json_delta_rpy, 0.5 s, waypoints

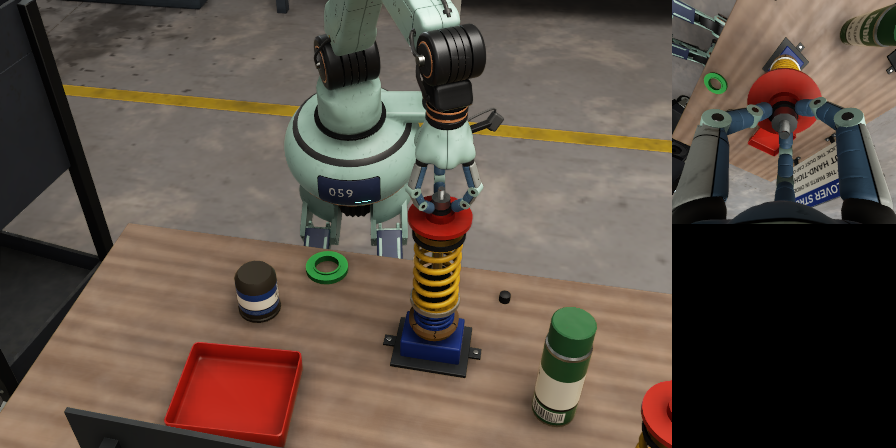R 487 185 354, -1 0 -100, 100 5 -1, 31, tips 0 -24 145, 23 10 145, -18 13 145. Base. Camera 1410 129 1097, -75 -9 -65, -8 100 -4

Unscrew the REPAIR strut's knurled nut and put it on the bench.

{"arm": {"position": {"x": 0.0, "y": 0.2, "z": -0.2}, "rotation": {"roll": -0.3, "pitch": -0.4, "yaw": -61.4}, "grip": 0.27, "thumb": {"thumb_x": 0.0, "thumb_y": -3.1, "thumb_z": 1.0}, "index": {"index_x": 1.0, "index_y": 3.1, "index_z": 1.0}, "middle": {"middle_x": -5.7, "middle_y": 1.5, "middle_z": 2.0}}, "base": {"forward": -0.2, "left": 0.2, "turn_left": 0.0}}
